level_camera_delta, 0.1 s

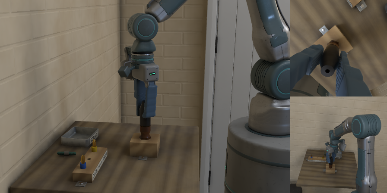R -6 327 1072, 0 100 0, -46 0 89, 30. Camera 449, 0 25 97, 100 0 0

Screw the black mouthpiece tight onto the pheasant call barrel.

R501500501500499500511
